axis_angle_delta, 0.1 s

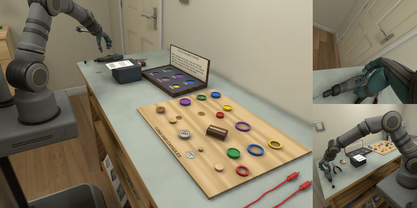R 428 424 75, 6 1 -100, 80 59 6, 43, tips 13 11 105, 18 67 105, 4 67 105. Base. Camera 135 -854 456, 37 78 -50, 90 -43 0

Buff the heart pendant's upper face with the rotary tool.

position: 0.8 0.0 -0.4; rotation: -0.05 0.07 1.00 13.0; gripper: 4.2; thumb: 0.0 0.1 0.0; index: 0.1 0.0 0.0; middle: 0.0 0.0 0.1
base: 0.0 0.0 0.0
